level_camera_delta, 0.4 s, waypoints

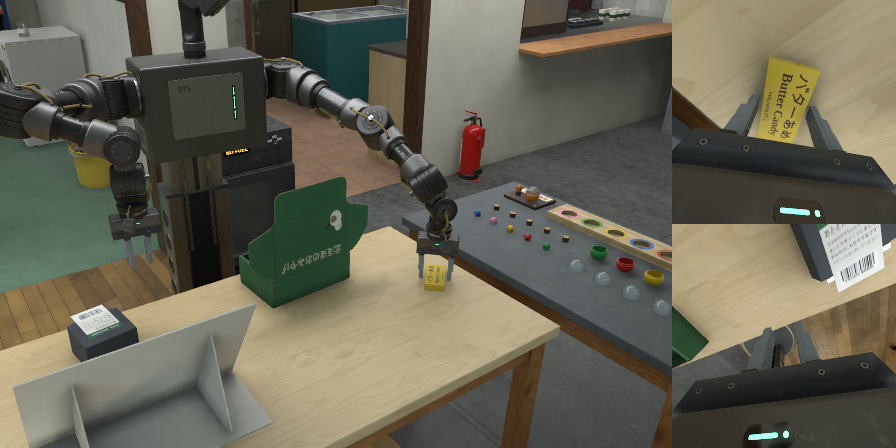R -470 746 1321, 0 100 0, -91 0 -41, 30. L 277 897 1505, 0 100 0, -99 0 17, 66. Base. Camera 916, 0 44 90, 100 0 0

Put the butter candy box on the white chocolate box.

R501500500 L500501500500500500500 B499500499
